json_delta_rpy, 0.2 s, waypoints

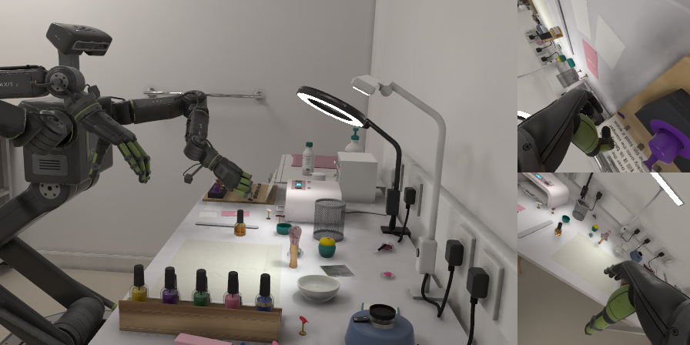R 342 -478 203, 0 0 -100, 100 0 0, 96, tips 15 -12 123, 21 106 124, 4 106 125, -13 107 122, -28 104 102. L 575 76 45, 76 48 -43, -38 87 31, 16, tips 17 -25 107, 17 -69 108, 6 -44 74, -10 -41 65, -21 -39 60. Base. Camera 741 -1560 455, -9 97 -21, 100 9 3

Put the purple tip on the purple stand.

{"right": {"position": {"x": 0.0, "y": -0.1, "z": -0.2}, "rotation": {"roll": -0.1, "pitch": 0.0, "yaw": 0.0}}, "left": {"position": {"x": -0.5, "y": 0.9, "z": 1.0}, "rotation": {"roll": -6.3, "pitch": 2.2, "yaw": 5.9}, "grip": 0.17, "thumb": {"thumb_x": -0.1, "thumb_y": 0.5, "thumb_z": 0.1}, "index": {"index_x": -0.1, "index_y": -0.4, "index_z": -0.1}, "middle": {"middle_x": 0.0, "middle_y": 0.0, "middle_z": 0.1}, "ring": {"ring_x": 0.0, "ring_y": 0.0, "ring_z": -0.7}, "little": {"little_x": -0.4, "little_y": 0.2, "little_z": -0.6}}, "base": {"forward": 0.0, "left": 0.1, "turn_left": 0.0}}
